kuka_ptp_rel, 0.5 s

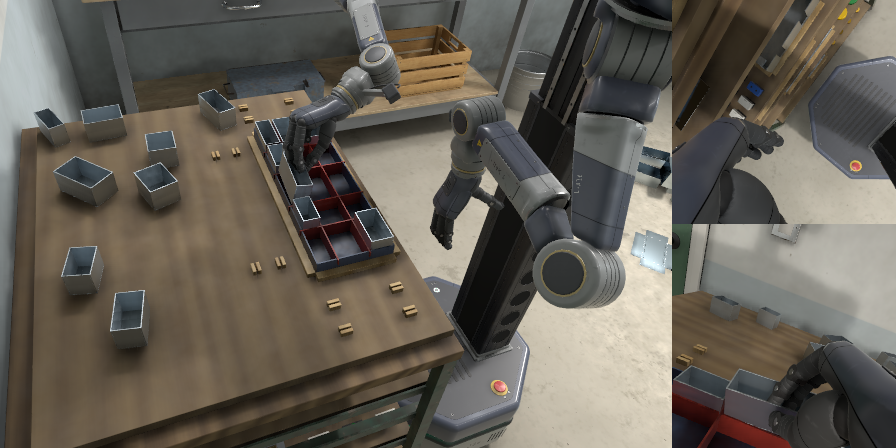R joints 58 58 -127 120 -21 -59 108, 437 -63 968, 37 35 -86, 92 -2 39, 0, tips 15 40 124, 24 53 125, 6 52 125, -10 43 56, -22 42 51. L joints 51 37 -130 125 29 -103 75, 140 88 880, -60 23 -76, -75 15 64, 96, tips 15 12 123, 21 -106 124, 4 -106 125, -13 -107 122, -28 -104 102. Torso joints 665. Base. Camera 693 664 1576, -30 -65 -70, -93 36 6

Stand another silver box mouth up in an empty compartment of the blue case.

R: PTP_REL {A1 -0.45, A2 3.79, A3 3.93, A4 -3.98, A5 14.87, A6 9.19, A7 0.22}
R: GRIP(0.1)
